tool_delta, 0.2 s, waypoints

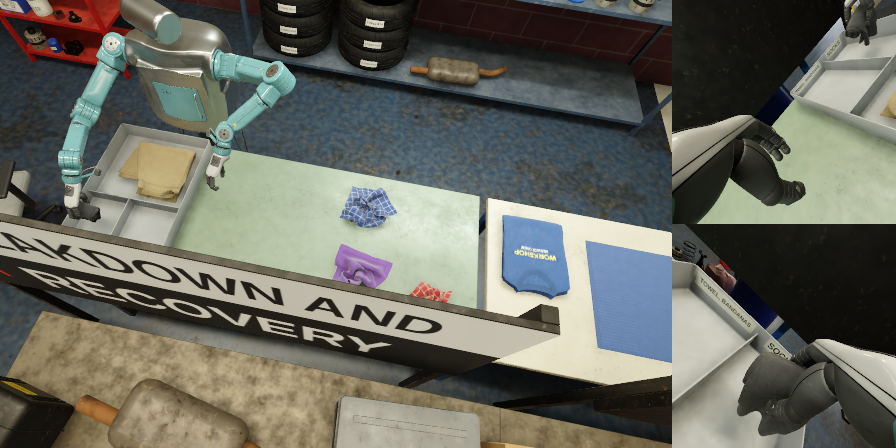R -951 1447 788, -1 100 -7, -18 -7 -98, 28, tips 15 25 125, 21 69 125, 4 69 125. L -411 1362 899, 0 100 0, 38 0 92, 44, tips 15 -18 124, 21 -76 125, 4 -76 126. Base. Camera 1585, 4 89 46, 100 -5 0

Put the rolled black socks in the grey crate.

R500514524501500500501t500500500i500500500m500500500 L500500500500501502501t500499500i500501500m500501500 B500500500
